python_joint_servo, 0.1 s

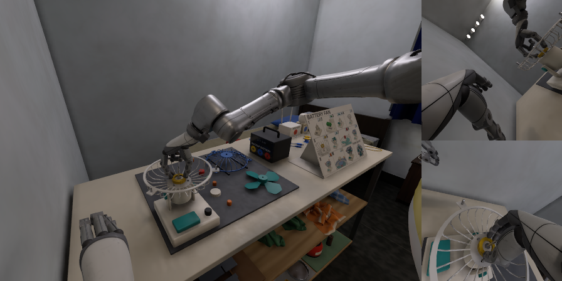R joints 69 43 -81 111 41 -59 63, 637 -17 163, 0 -1 -100, 85 52 -1, 30, tips 15 28 135, 25 75 136, 7 75 135, -11 43 71. L joints -15 18 -15 125 -14 -18 14, 543 256 157, 81 -3 -59, -56 29 -78, 104, tips 9 10 133, 25 -112 135, 7 -113 135, -11 -113 131. Torso joints 761. Base. Camera 210 315 507, 60 -70 -39, -76 -65 -1
right.servo_j([1.204, 0.743, -1.412, 1.934, 0.723, -1.035, 1.102])
right.gripper.move(0.030)
right.move_thumb(0.015, 0.028, 0.135)
right.move_index(0.025, 0.075, 0.136)
right.move_middle(0.007, 0.075, 0.135)
right.move_ring(-0.011, 0.043, 0.071)
left.servo_j([-0.254, 0.322, -0.262, 2.181, -0.236, -0.307, 0.253])
left.gripper.move(0.104)
left.move_thumb(0.009, 0.010, 0.133)
left.move_index(0.025, -0.112, 0.135)
left.move_middle(0.007, -0.113, 0.135)
left.move_ring(-0.011, -0.113, 0.131)
torso.move(0.761)
base.move(0.000, 0.000, 0.000)

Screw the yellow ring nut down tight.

right.servo_j([1.147, 0.626, -1.374, 1.927, 0.573, -1.422, 1.572])
right.gripper.move(0.032)
right.move_thumb(0.014, 0.024, 0.135)
right.move_index(0.025, 0.073, 0.135)
right.move_middle(0.007, 0.073, 0.135)
left.servo_j([-0.252, 0.322, -0.262, 2.179, -0.235, -0.309, 0.253])
